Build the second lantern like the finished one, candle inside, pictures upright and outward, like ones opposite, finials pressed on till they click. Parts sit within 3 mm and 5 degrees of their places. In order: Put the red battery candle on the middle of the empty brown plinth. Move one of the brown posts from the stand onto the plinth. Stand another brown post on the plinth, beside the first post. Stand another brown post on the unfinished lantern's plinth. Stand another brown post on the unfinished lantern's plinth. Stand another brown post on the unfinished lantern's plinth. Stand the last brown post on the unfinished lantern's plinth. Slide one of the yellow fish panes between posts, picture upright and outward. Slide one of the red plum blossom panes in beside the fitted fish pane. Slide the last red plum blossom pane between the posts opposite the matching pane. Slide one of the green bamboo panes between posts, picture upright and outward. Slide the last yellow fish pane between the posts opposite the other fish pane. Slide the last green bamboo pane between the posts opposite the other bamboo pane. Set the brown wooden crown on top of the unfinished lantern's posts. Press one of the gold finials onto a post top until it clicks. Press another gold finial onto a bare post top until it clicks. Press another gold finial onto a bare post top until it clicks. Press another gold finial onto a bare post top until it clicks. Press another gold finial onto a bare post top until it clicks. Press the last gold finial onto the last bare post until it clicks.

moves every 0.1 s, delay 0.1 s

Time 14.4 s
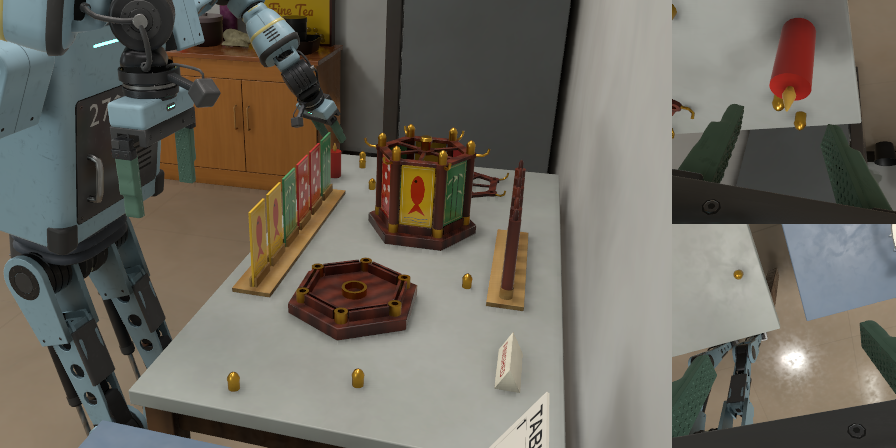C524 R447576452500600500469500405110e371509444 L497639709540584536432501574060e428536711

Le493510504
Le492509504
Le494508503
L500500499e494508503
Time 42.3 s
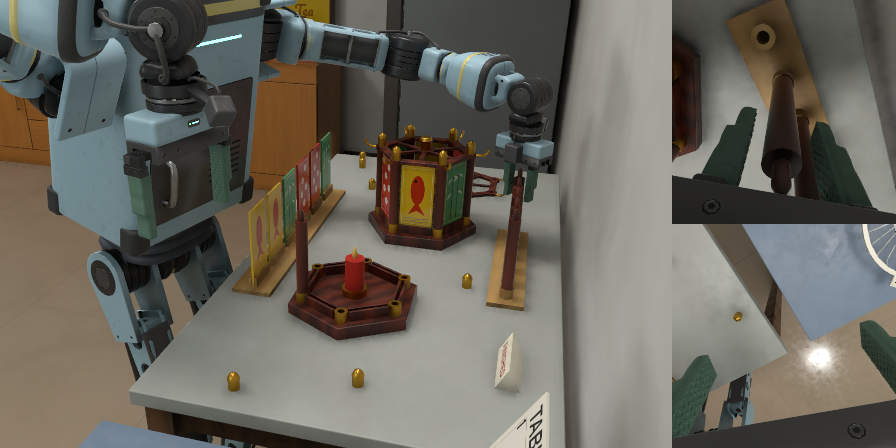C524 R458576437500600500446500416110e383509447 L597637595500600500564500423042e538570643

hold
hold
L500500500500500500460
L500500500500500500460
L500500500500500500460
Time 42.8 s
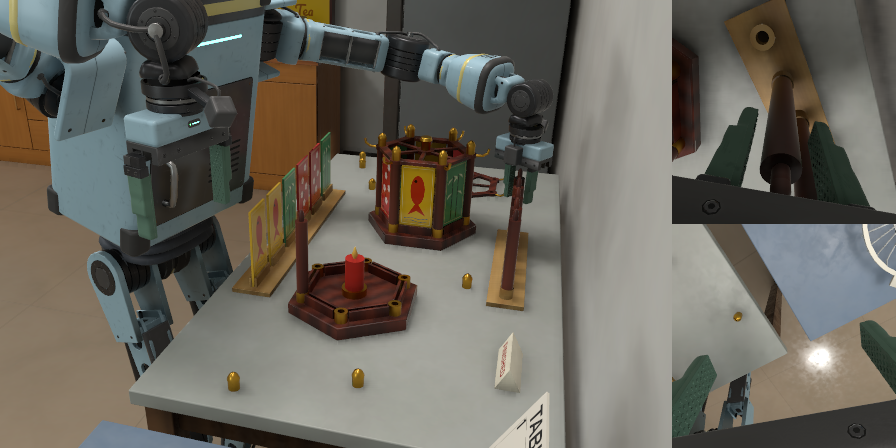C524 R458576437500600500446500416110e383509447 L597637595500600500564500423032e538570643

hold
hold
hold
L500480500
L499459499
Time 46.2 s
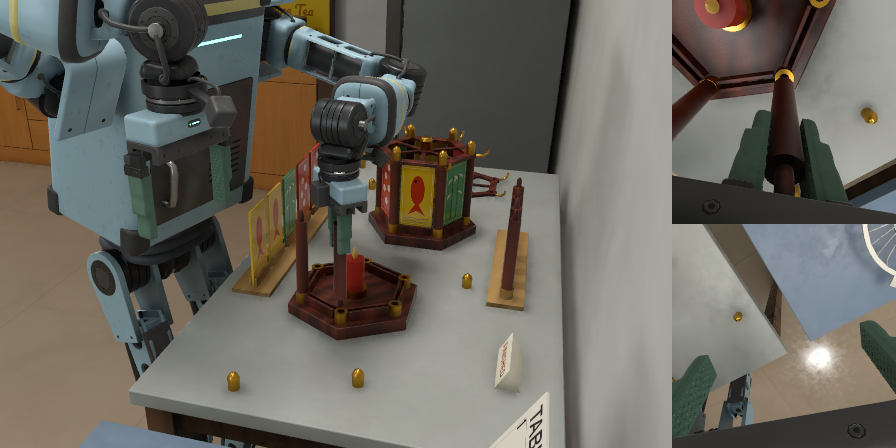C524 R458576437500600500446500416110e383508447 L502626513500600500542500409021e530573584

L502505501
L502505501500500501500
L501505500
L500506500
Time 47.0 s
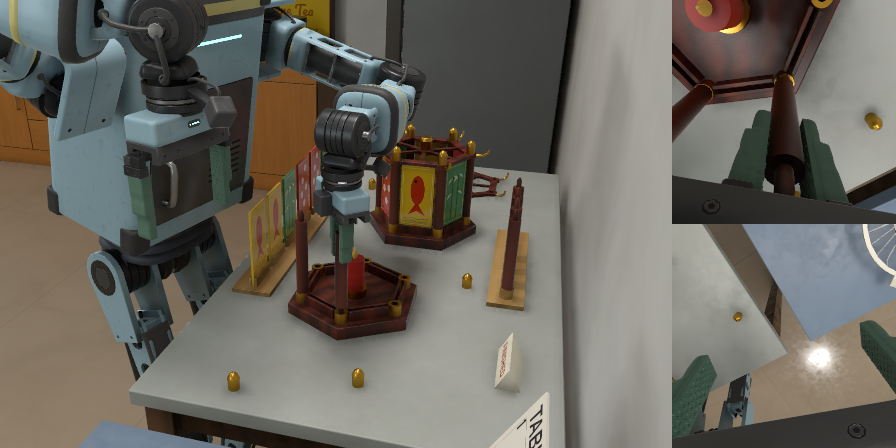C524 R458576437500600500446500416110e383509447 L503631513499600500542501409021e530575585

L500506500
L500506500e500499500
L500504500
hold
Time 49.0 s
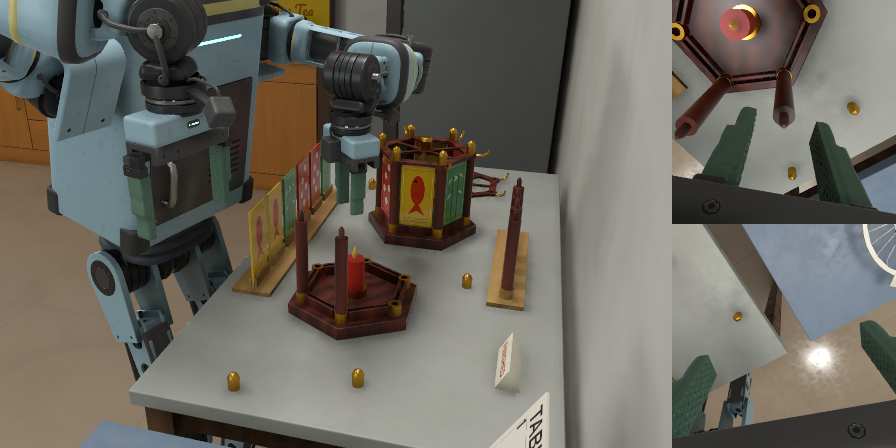C524 R458576436500600500446500416110e383508447 L508608517499600500544500410042e534563589

L548502536500496500500
L549503536500496500500
L549503536501496500500
L550503537501496500500e506496541
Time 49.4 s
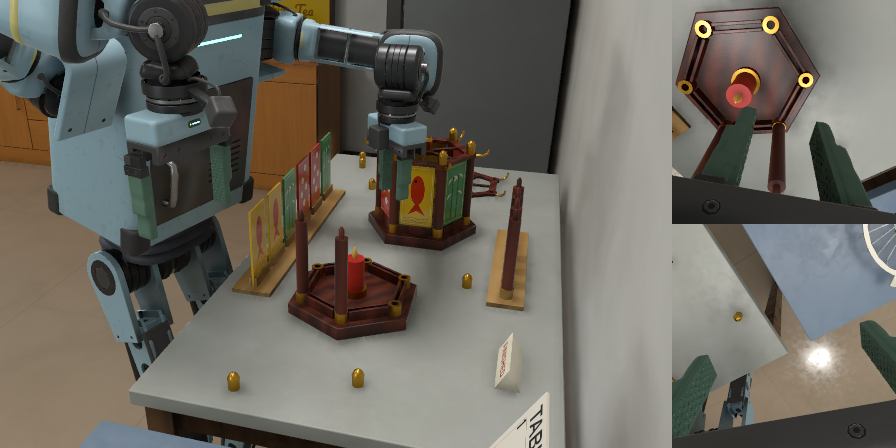C524 R458576437500600500446500416110e383509447 L530608534499600500550500413042e541564612

L549503537500496500500e504495539
L549503536500496499500e502497536
L549504536500496499500e500499531
L550503536500496500500e499498528
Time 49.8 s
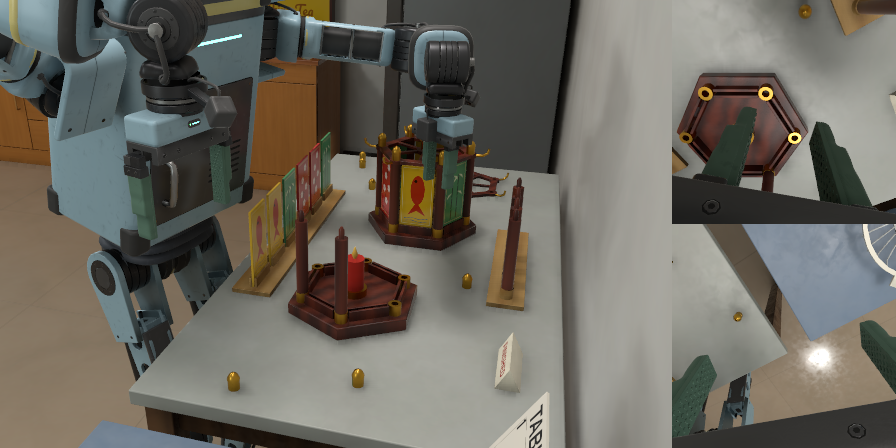C524 R458576437500600500446500416110e383509447 L552610550499600500555500416042e542562628

L549503536500496500500e498497524
L549504537500496500500
L549503536500496499500
L548504536500496499500
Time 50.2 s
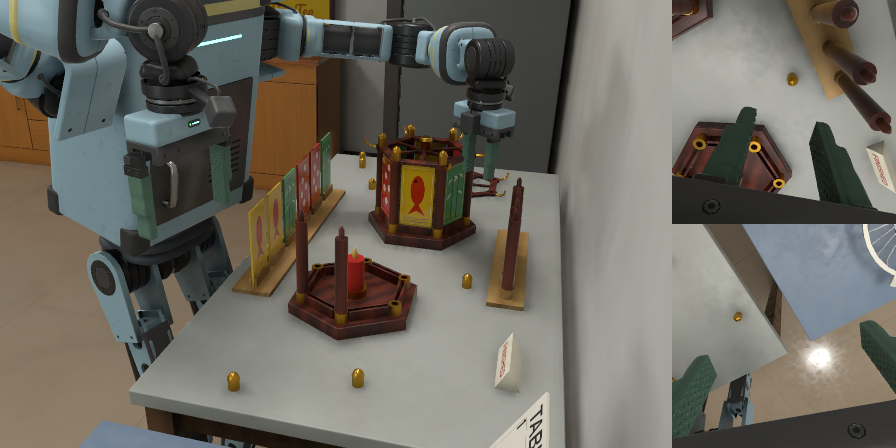C524 R458576437500600500446500416110e382508447 L570611564499600499559500419042e541562635

L546505534500496499500
L537508527
L526511519501498500500
L514509510
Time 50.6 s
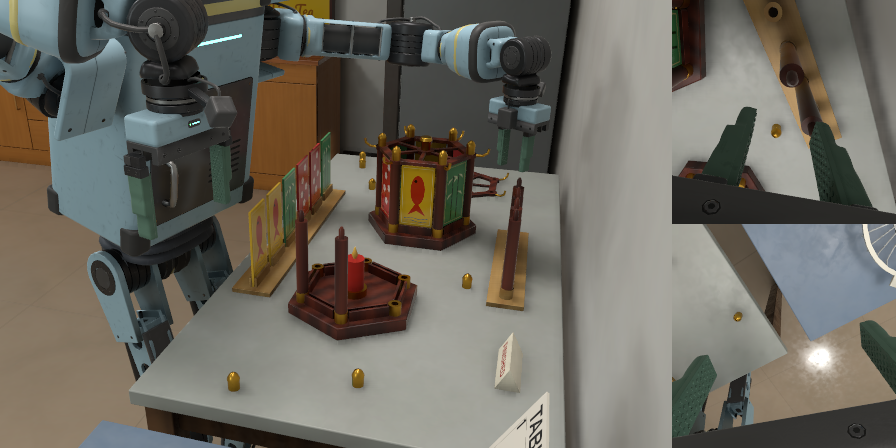C524 R458576437500600500446500416110e383508447 L590614579500600499563500422042e540562638

hold
hold
hold
L501517499
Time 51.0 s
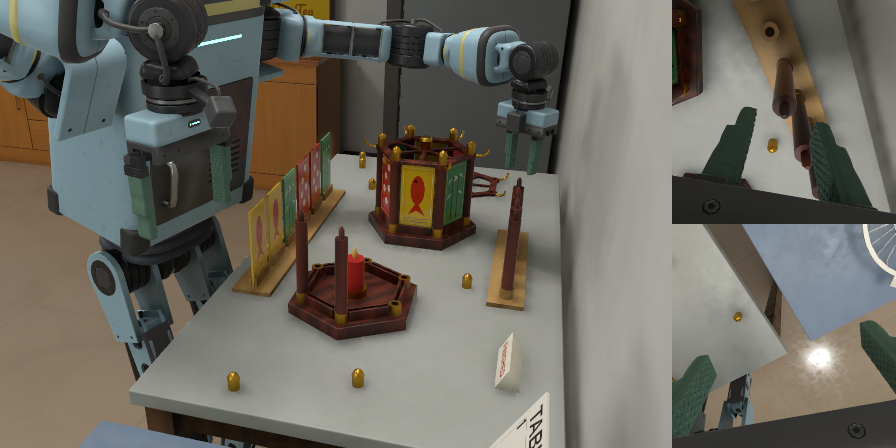C524 R458576437500600500446500416110e383508447 L593616582500600500564500423042e540563637

L502534499e499511498
L501540499500500500500e499513497
L500534499
L500528499
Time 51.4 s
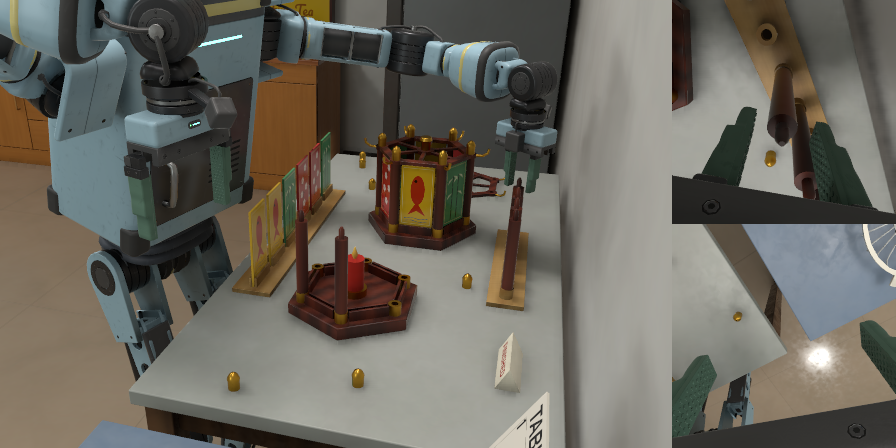C524 R458576437500600500446500416110e382509447 L594629581500600500564500423042e540568636

L500523500
L500513500
hold
hold
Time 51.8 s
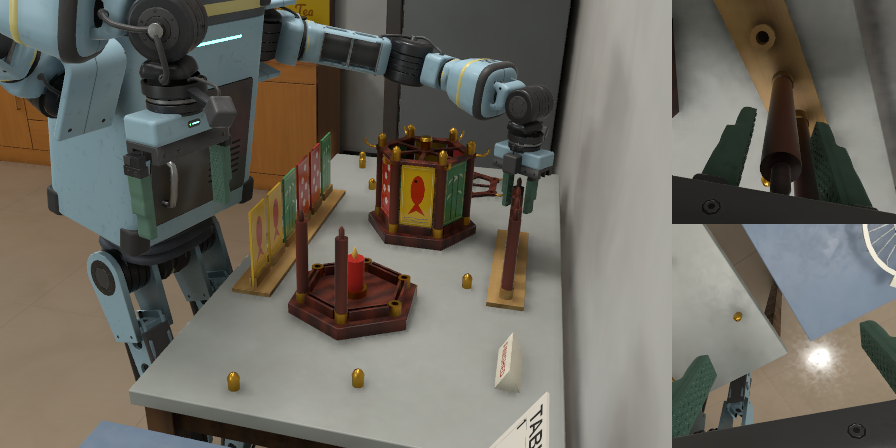C524 R458576437500600500446500416110e383509447 L593637582500600500564500423042e540571635

hold
L500499500500500500460
L500500500500500500460
L500500500500500500462
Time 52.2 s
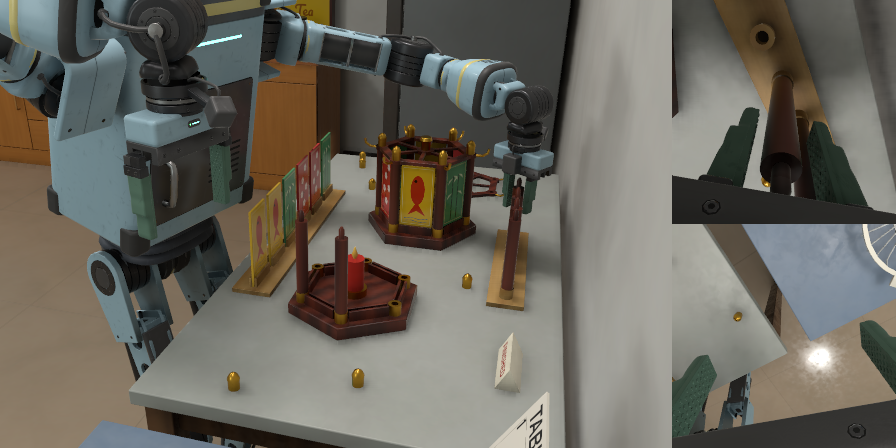C524 R458576437500600500446500416110e383509447 L593637581500600500564500423024e540571635

hold
hold
hold
L500479500
L499459500
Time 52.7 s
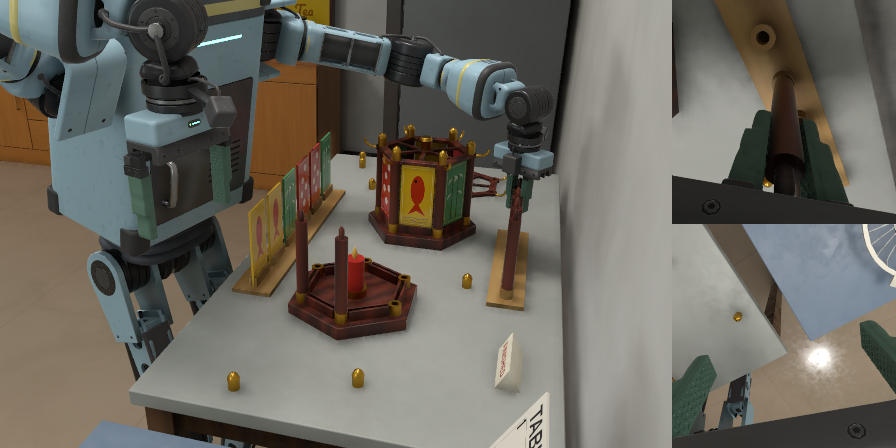C524 R458576437500600500446500416110e383509447 L593637582500600500564501423021e540571635

L494451499500504500500
L484458497500507500500e501481511
L470471492500509500500
L455486490500511500500
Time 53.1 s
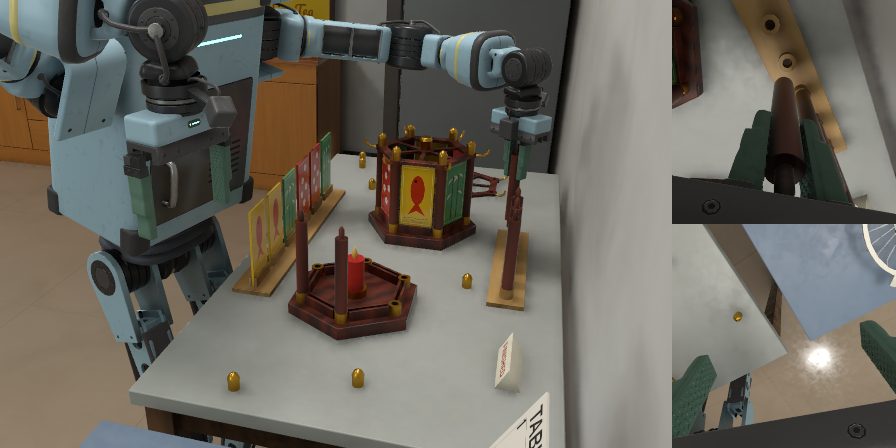C524 R458576437500600500446500416110e383509447 L589617580501600500559499419021e540564639

L445499487501512500500
L440504485501513500500
L437507484500513501500
L437507484500513501500
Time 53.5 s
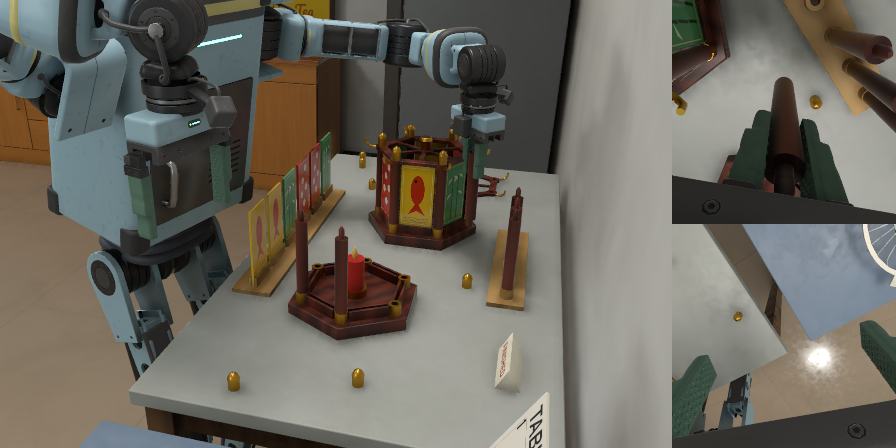C524 R458576437500600500446500416110e383509447 L565616574501600500542500409021e539564645

L438507484500513500500e500503496
L437507484500513500500e502503490
L437507484500513501500
L437509484501513501500
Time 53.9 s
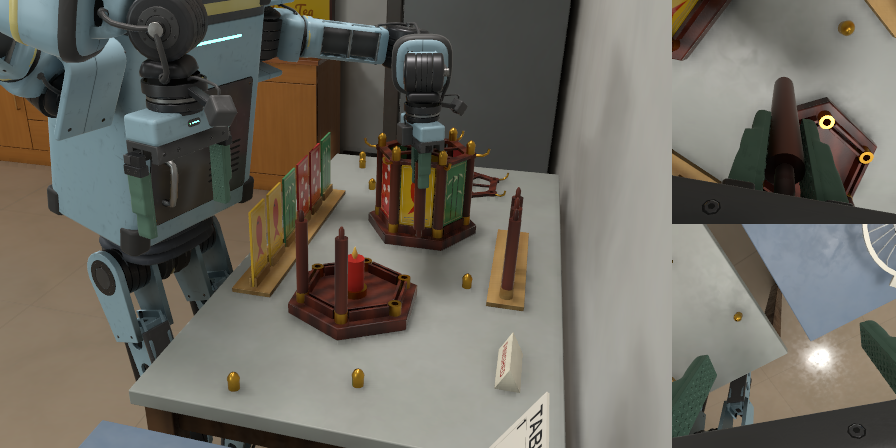C524 R458576437500600500446500416110e383509447 L534620566501600500521500402021e539567642

L438506483500513500500
L438507484500513500500
L438507484500512500500
L441507484500512500500e499511455
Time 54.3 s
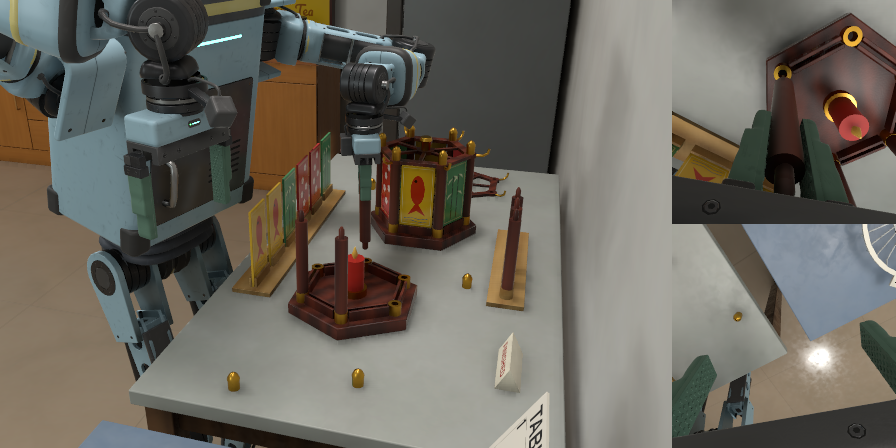C524 R458576437500600500446500416110e383508447 L510622560501600500504500400021e540571632

L452509487500510500500e497510461
L465511491500507501500
L481508496500504501500
L494502499
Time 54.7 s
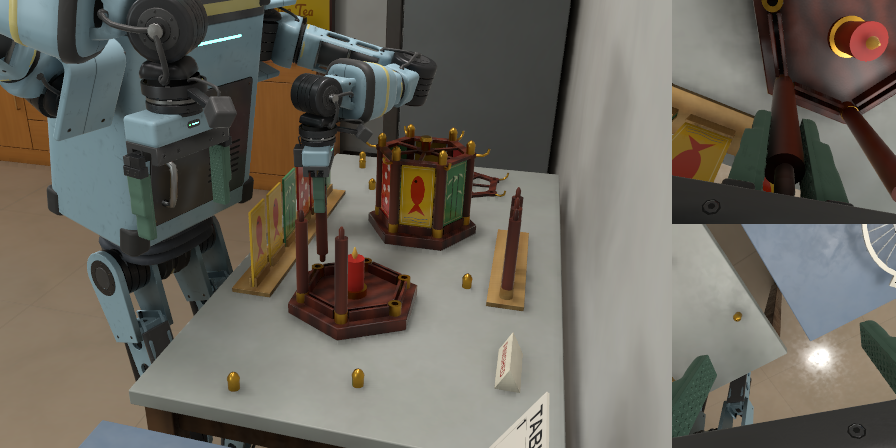C524 R458576437500600500446500416110e383508447 L491626555501600500491500400021e539576615

hold
L500500500
hold
L500503500500500501500
L500505500
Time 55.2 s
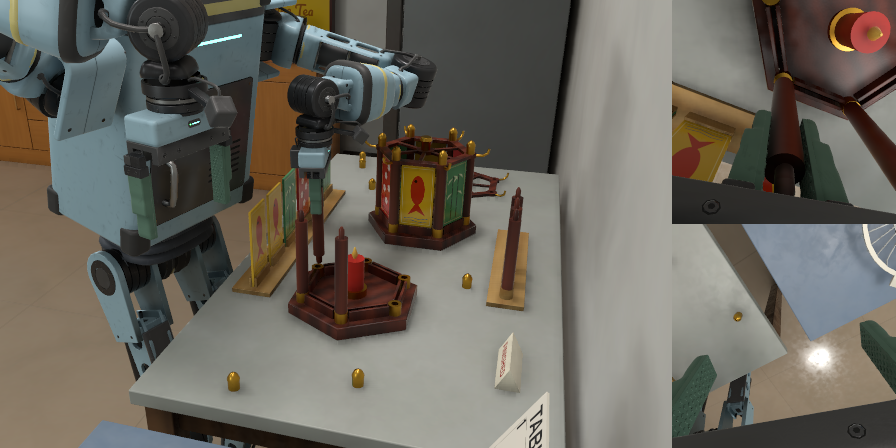C524 R458576437500600500446500416110e383508447 L491626555501600500491500400021e539576614

L501506501500499502500
L501505500
L500505500
L500505500
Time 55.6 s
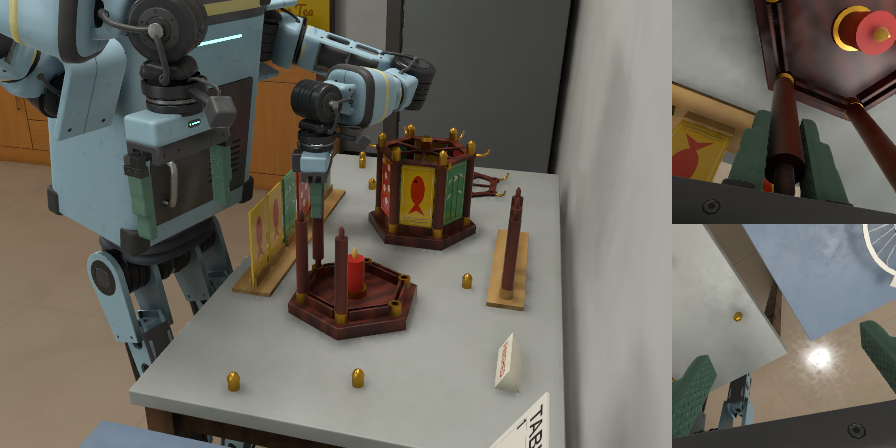C524 R458576437500600500446500416110e383508447 L491628555498600500492500400021e538578616

L500506500
L500506500
L500506500
L500505500
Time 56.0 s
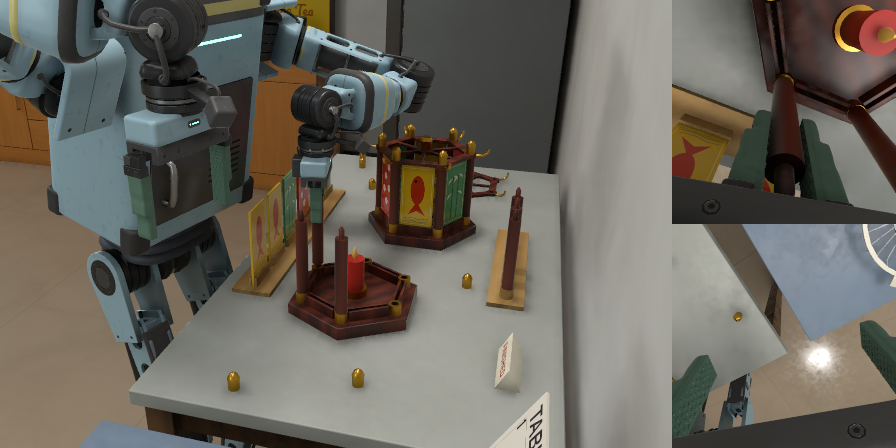C524 R458576437500600500446500416110e383508447 L491631555498600500492500400021e538579616

L500505500
L500505500
L500504500
hold
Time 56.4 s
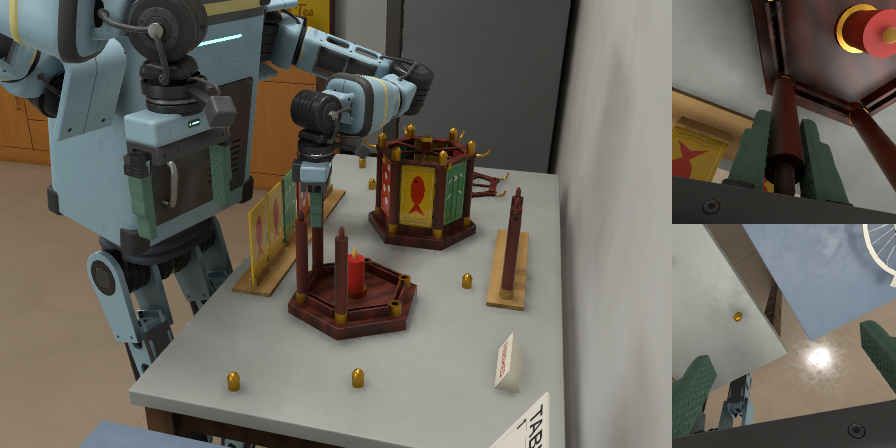C524 R458576437500600500446500416110e383508447 L491633555499600500492500400021e538580616

hold
L500500500
hold
hold
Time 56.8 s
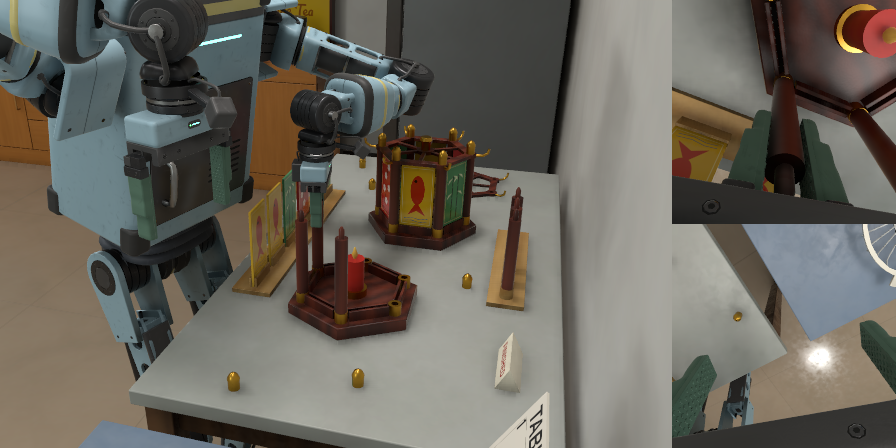C524 R458576437500600500446500416110e383508447 L491633555499600500492500400021e538580616

hold
L500500500500500500521
hold
hold
hold
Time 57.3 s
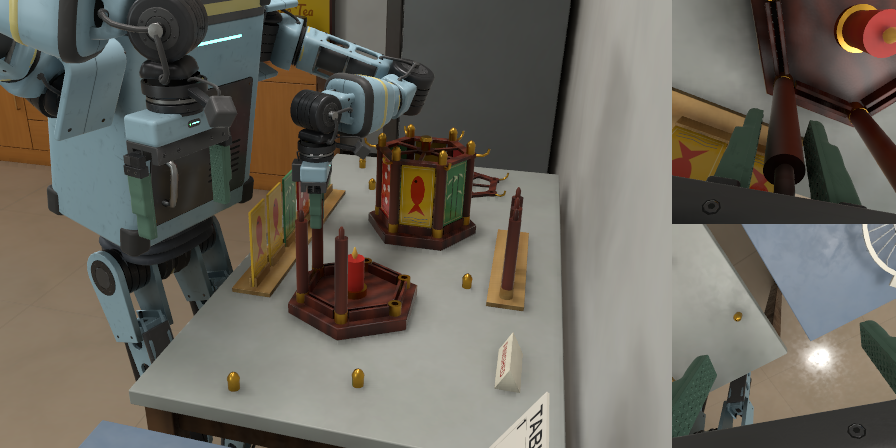C524 R458576437500600500446500416110e383508447 L491633555499600500492500400042e538580616

hold
hold
hold
L500467500
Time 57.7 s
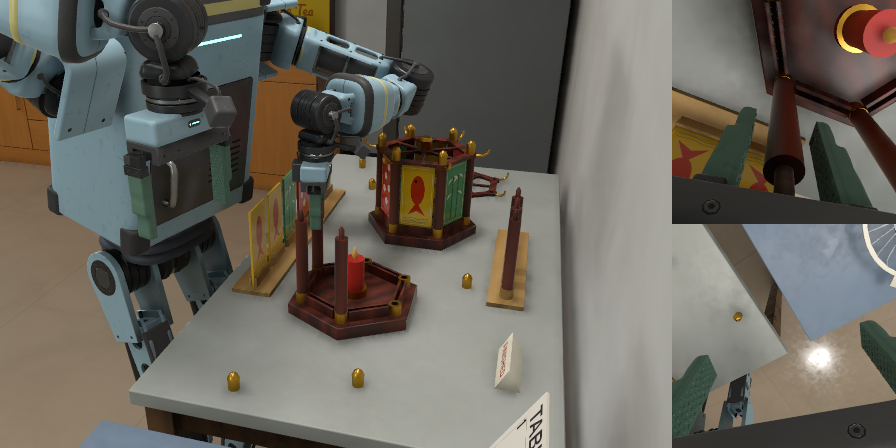C524 R458576437500600500446500416110e383508447 L491633555499600500492500400042e538580616

L501436500499502500500
L505437501499508500500
L512458503501514500500e507463504
L528478504501521500500e507467519
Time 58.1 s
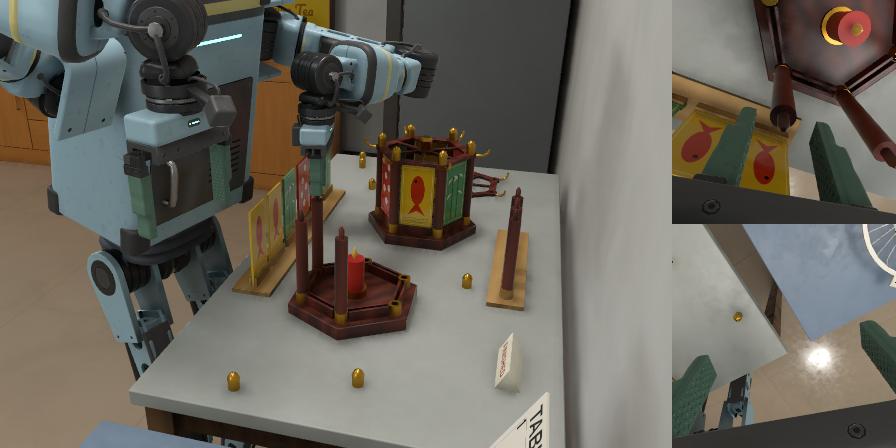C524 R458576437500600500446500416110e383508447 L492613555499600499487499401042e540570614

L543491506501527500500e504480532
L552499507501530500500
L555501507500532499500
L556504507500534500500
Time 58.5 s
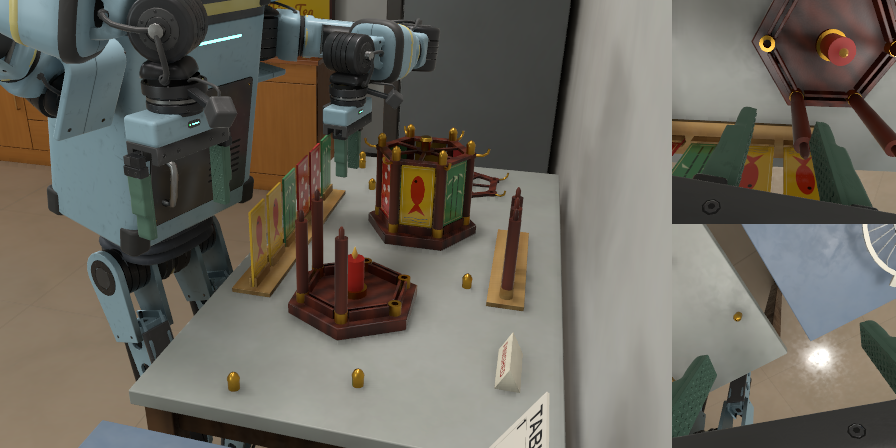C524 R458576437500600500446500416110e382508447 L508607557499600500452500412042e542561626

L557503507500535500500
L557503507500535499500
L558503507500535499500
L558503507501535499500
